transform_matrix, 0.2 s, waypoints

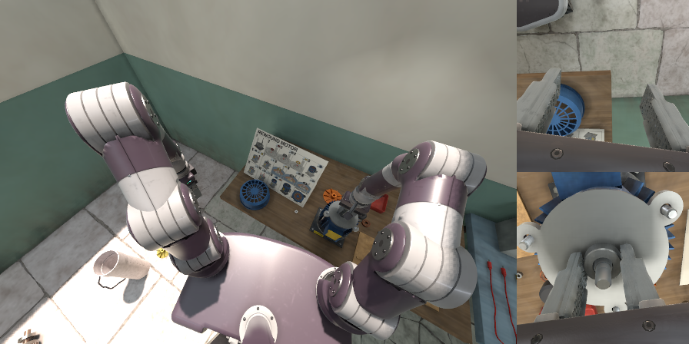R 386 -265 195, 0 -1 -100, 30 96 0, 35. L 269 378 297, 0 0 -100, 47 88 0, 80. Base. Camera 11 20 914, 55 16 -82, 27 -96 0
right matrix: -0.955 0.296 0.004 0.386 0.296 0.955 -0.006 -0.265 -0.006 -0.004 -1.000 0.195; gripper: 0.035
left matrix: -0.882 0.472 0.005 0.269 0.472 0.882 0.000 0.378 -0.004 0.002 -1.000 0.297; gripper: 0.080
base: 0.000 0.000 0.000

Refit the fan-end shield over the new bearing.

right matrix: -0.955 0.296 0.006 0.386 0.296 0.955 -0.005 -0.265 -0.007 -0.003 -1.000 0.196; gripper: 0.025
left matrix: -0.882 0.472 0.005 0.270 0.472 0.882 0.000 0.378 -0.004 0.003 -1.000 0.297
